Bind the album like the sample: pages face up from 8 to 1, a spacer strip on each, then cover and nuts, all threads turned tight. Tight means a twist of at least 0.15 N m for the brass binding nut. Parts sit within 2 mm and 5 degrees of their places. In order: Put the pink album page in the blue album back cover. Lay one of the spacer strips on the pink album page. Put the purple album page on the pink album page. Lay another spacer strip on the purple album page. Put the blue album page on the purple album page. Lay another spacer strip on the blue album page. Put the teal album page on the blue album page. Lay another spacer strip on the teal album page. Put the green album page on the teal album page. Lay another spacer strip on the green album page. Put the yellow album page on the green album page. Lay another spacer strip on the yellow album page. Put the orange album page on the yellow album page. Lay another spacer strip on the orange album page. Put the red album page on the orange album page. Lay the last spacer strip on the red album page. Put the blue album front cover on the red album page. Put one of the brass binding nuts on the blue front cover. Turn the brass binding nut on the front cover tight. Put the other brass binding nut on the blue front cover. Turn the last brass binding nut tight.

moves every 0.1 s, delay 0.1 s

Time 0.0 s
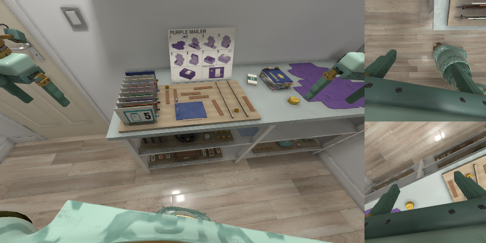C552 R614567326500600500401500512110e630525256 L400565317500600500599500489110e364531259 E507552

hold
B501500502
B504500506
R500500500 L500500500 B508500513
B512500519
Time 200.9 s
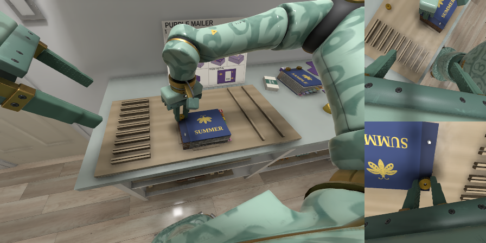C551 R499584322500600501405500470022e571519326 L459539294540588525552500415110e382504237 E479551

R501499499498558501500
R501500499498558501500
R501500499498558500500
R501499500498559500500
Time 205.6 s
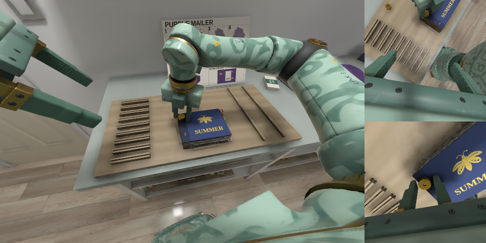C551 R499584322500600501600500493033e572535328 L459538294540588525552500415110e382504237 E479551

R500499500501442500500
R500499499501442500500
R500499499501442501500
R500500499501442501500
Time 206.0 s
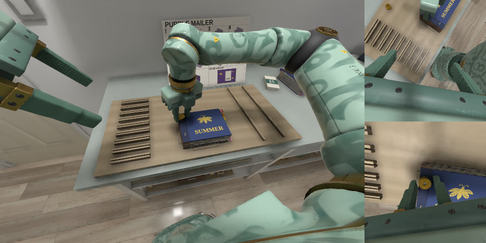C551 R499583322500600501572500570033e572530328 L459538294540588525552500415110e382504237 E479551

R500500500502442500500
R499499500502442500500
R500499499501442500500
R500499499501442500500
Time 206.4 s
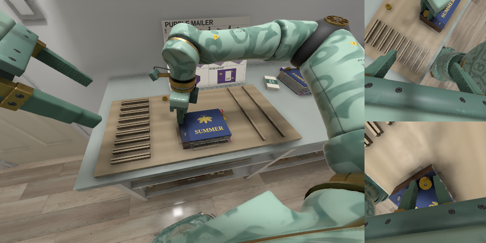C551 R499584322500600501496499600033e572526327 L459538294540588525552500415110e382504237 E479551

R500499500502442500500
R500499499502442500500
R500499499501442500500
R500499499501442500500
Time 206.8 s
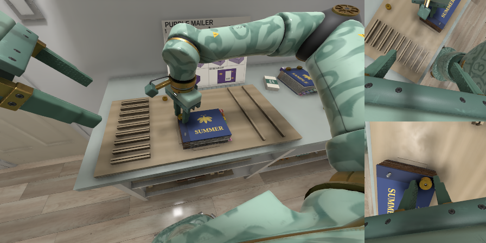C551 R499583322500600501423499564033e572522326 L459538294540588525552500415110e382504237 E479551

R500500500501441500500
R500500499502441500500
R500499500502442500500
R500499499501442500500
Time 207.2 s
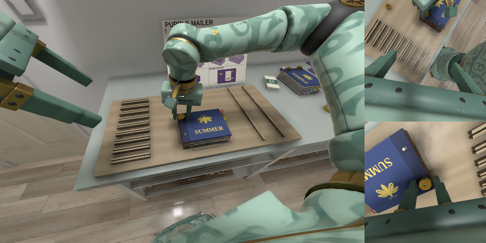C551 R499584322499600501401500485033e572519326 L459538294540588525552500415110e382504237 E479551

R500499500501442500500
R500499499501453500500
R500499499501474500500
hold
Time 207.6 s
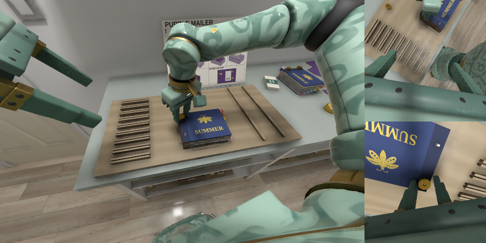C551 R499583322499600500429500429033e572517325 L459538294540588525552500415110e382504237 E479551

hold
R500500500
R500500500500501500468
hold
hold
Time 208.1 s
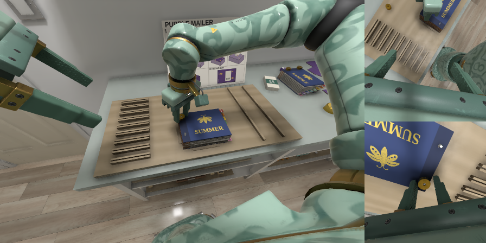C551 R499584322499600501429500429022e571517325 L459538294540588525552500415110e382504237 E479551

hold
R501499499500510500500
R501499500499532500500
R502499500499550500500
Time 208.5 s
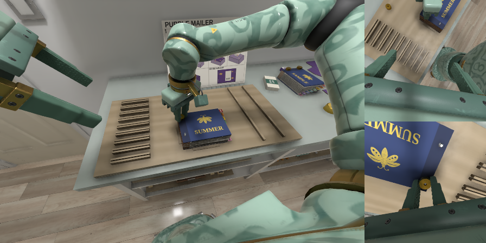C551 R499584322499600501422500437022e572517325 L459538294540588525552500415110e382504237 E479551

R502499500499557500500
R501499499498558500500
R501499499498559501500
R501499500498559501500
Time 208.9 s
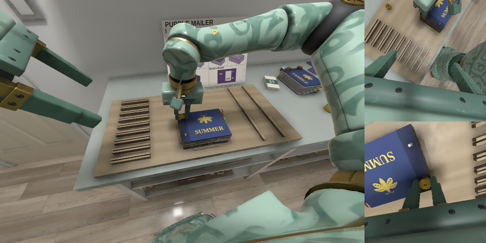C551 R500584322500600501401500513022e572520326 L459538294540588525552500415110e382504237 E479551

R501500500498558500500
R501500500499558500500
R501499499499558500500
R501499499498558500500
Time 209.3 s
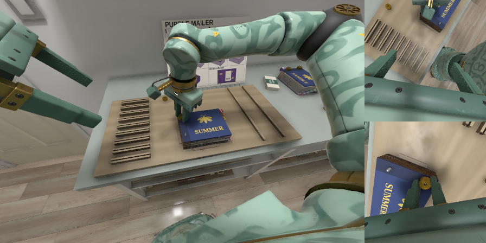C551 R500584322499600501443499582022e573524327 L459538294540588525552500415110e382504237 E479551

R501499499498558500500
R501499500498559500500
R501500500498558500500
R501500500498558500500
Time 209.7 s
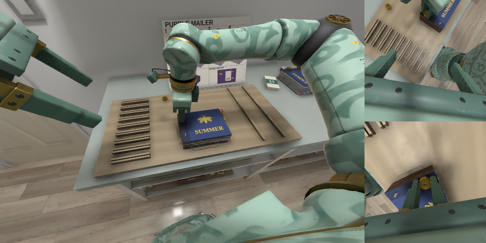C551 R499583322499600501524499597022e573528327 L459538294540588525552500415110e382504237 E479551

R502500500498558500500
R502500500498559500500
R502500500498559500500
R502500500498558500500
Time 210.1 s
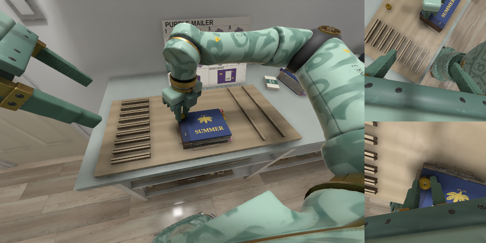C551 R499583322499600501588500547022e573533328 L459538294540588525552500415110e382504237 E479551

R502500500499558500500
R502500500499558499500
R502500500498558499500
R502500500498558500500
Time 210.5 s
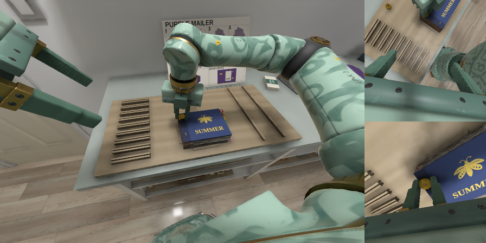C551 R499583322499600501594501467022e572537328 L459538294540588525552500415110e382504237 E479551

R502500500499559500500
R503500500499559500500
R503500500498558500500
R503501500498547500500
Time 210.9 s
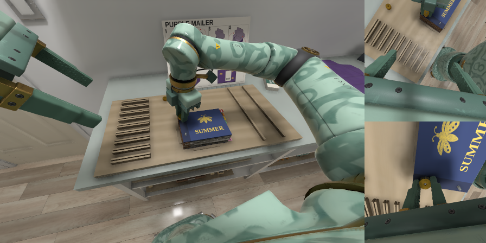C551 R499583322499600501538502408022e572543328 L459538294540588525552500415110e382504237 E479551

R503501500499526499500
hold
hold
R501500500500500500500
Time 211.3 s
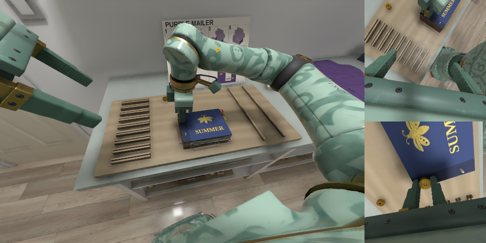C551 R499583322499600501506501400022e571545328 L459538294540588525552500415110e382504237 E479551

hold
hold
hold
R501500500500500500500
hold
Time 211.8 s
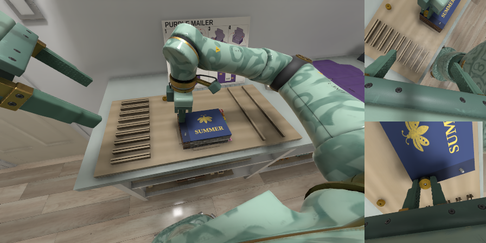C551 R499583322498600501505501400022e571545328 L459538294540588525552500415110e382504237 E479551

hold
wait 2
R500500500500499500511
hold
hold
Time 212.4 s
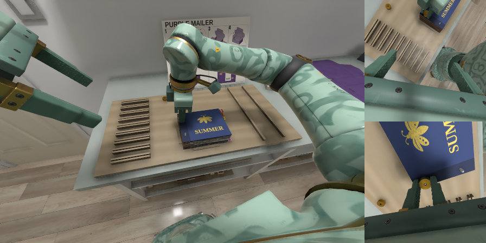C551 R499584322498600501505501400033e571545328 L459538294540588525552500415110e382504237 E479551

R500499499
R501499499500487499500
R502499500501465499500
R502499500501448499500
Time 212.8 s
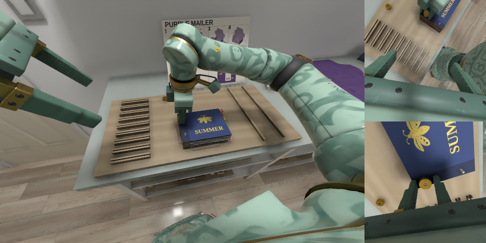C551 R499584322499600501518501402033e571543328 L459538294540588525552500415110e382504237 E479551

R501499499501442500500
R500499499501442500500
R500500499502442500500
R500499500502442500500
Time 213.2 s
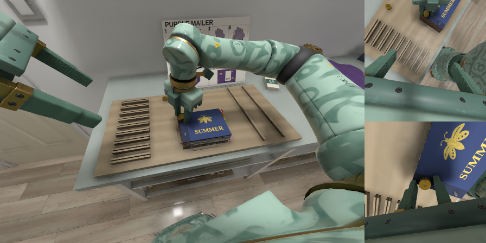C551 R499584322500600500584500446033e572537328 L459538294540588525552500415110e382504237 E479551

R500499500501442500500
R500499500501442500500
R500500499501442501500
R500499499501442501500
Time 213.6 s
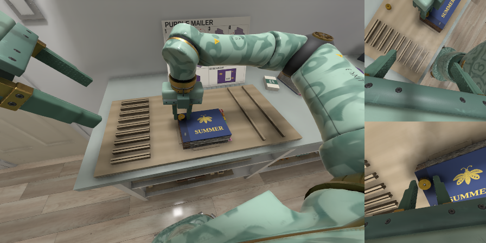C551 R500584322500600501596500527033e572532328 L459538294540588525552500415110e382504237 E479551

R500499499502442500500
R500499499502442500500
R500499499501442500500
R500500500501442500500
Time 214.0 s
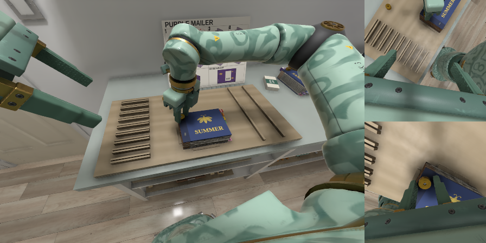C551 R500584322500600501545499589033e573527327 L459538294540588525552500415110e382504237 E479551

R500500500501442500500
R500499500502442500500
R500499499502442500500
R500499499501442500500
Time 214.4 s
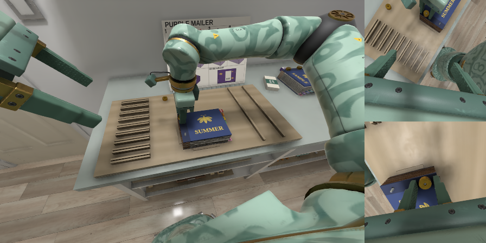C551 R500584322500600501464499593033e572523327 L459538294540588525552500415110e382504237 E479551

R500499499501442500500
R500499500501442500500
R500500499501442500500
R500500500502442500500
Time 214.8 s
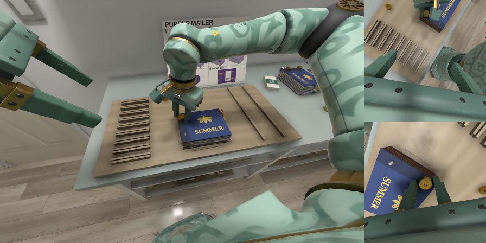C551 R500584322500600501406500535033e572520326 L459538294540588525552500415110e382504237 E479551

R500500499502442500500
R500499499502441500500
R500499499501442500500
R500500500501454500500
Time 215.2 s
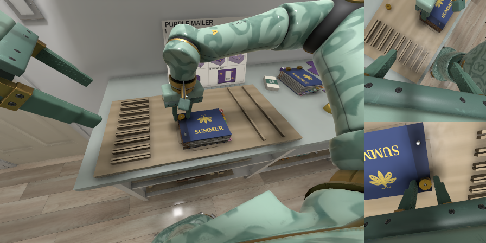C551 R500584322499600501411500454033e572517325 L459538294540588525552500415110e382504237 E479551

R500499500501477500500
hold
hold
R500500500500500500500
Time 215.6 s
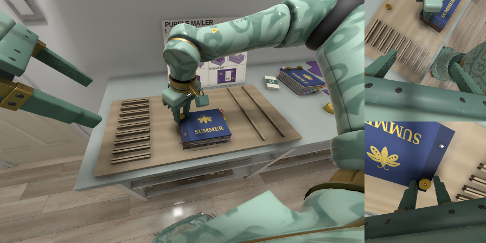C551 R499584322499600501430500429033e572516325 L459538294540588525552500415110e382504237 E479551

hold
hold
R501499499500500500468
hold
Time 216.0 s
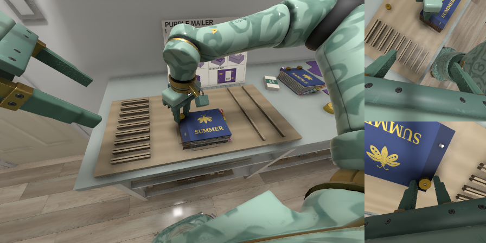C551 R500584322499600501430500429022e572517325 L459538294540588525552500415110e382504237 E479551

hold
hold
R501499499499513500500
R501499499499535500500
R501499500498552500500
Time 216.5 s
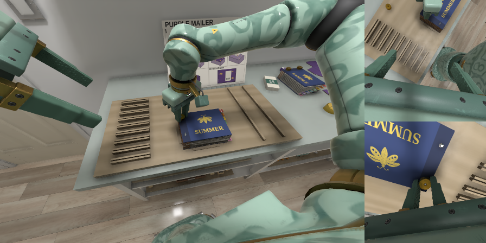C551 R500584322500600501421500438022e572517325 L459538294540588525552500415110e382504237 E479551

R501499500498557500500
R501499500498558500500
R501499499499558500500
R501499499499559500500
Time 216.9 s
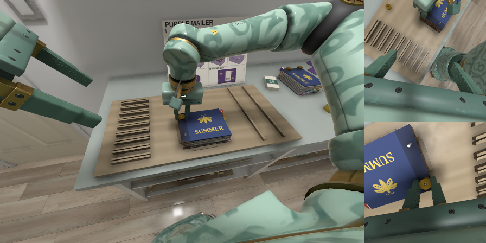C551 R500584322500600501401500515022e572520326 L459538294540588525552500415110e382504237 E479551

R501499499498558500500
R501499500498558501500
R501499500499558500500
R501499500499558500500
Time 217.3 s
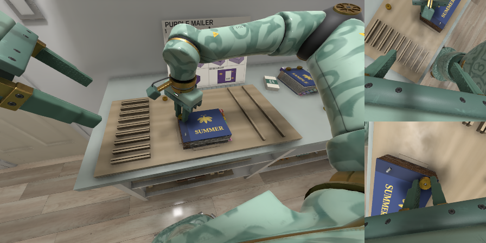C551 R500584322499600501445499584022e572524327 L459538294540588525552500415110e382504237 E479551

R501499500498559500500
R502499500498559500500
R502500500498558500500
R502500500499558500500
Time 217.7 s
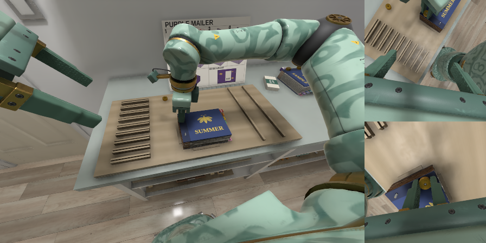C551 R500584322499600501526499597022e573528327 L459538294540588525552500415110e382504237 E479551

R502500500498558500500
R502500500498559500500
R502500500498559500500
R502500500498558500500
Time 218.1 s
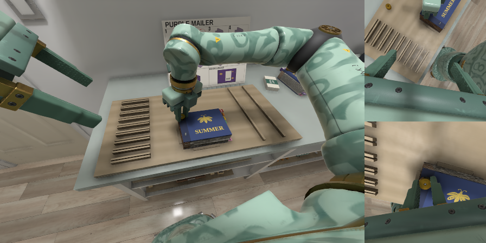C551 R500584322499600501589500546022e573532328 L459538294540588525552500415110e382504237 E479551

R502500500498558500500
R502500500498559500500
R502500500498559499500
R502500500498558499500
